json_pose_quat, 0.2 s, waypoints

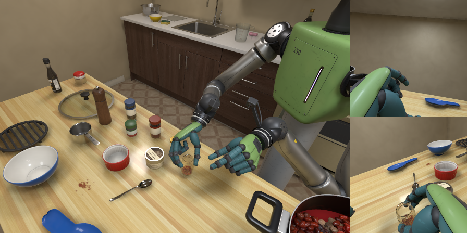R 544 118 64, 6 74 -67, 100 -8 0, 35, tips 15 21 124, 24 70 125, 6 72 125, -10 43 56, -22 42 51. L 505 209 170, 89 -5 -46, -33 -77 -55, 46, tips 15 -5 125, 16 -89 126, 6 -43 74, -10 -40 66, -22 -39 60. Camera 694 518 581, -20 -76 -61, -97 23 2
{"right": {"position": [0.544, 0.118, 0.064], "rotation": [0.278, -0.671, -0.618, -0.300], "gripper": 0.035, "thumb": [0.015, 0.021, 0.124], "index": [0.024, 0.070, 0.125], "middle": [0.006, 0.072, 0.125], "ring": [-0.010, 0.043, 0.056], "little": [-0.022, 0.042, 0.051]}, "left": {"position": [0.505, 0.209, 0.170], "rotation": [0.156, -0.798, 0.302, -0.498], "gripper": 0.046, "thumb": [0.015, -0.005, 0.125], "index": [0.016, -0.089, 0.126], "middle": [0.006, -0.043, 0.074], "ring": [-0.010, -0.040, 0.066], "little": [-0.022, -0.039, 0.060]}}

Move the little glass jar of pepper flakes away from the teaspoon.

{"right": {"position": [0.531, 0.110, 0.046], "rotation": [0.279, -0.668, -0.621, -0.300], "gripper": 0.021, "thumb": [0.016, 0.034, 0.122], "index": [0.023, 0.064, 0.125], "middle": [0.006, 0.065, 0.124], "ring": [-0.011, 0.043, 0.056], "little": [-0.021, 0.041, 0.052]}, "left": {"rotation": [0.157, -0.798, 0.302, -0.497], "index": [0.016, -0.088, 0.125], "middle": [0.006, -0.044, 0.075], "ring": [-0.009, -0.040, 0.066], "little": [-0.021, -0.039, 0.059]}}
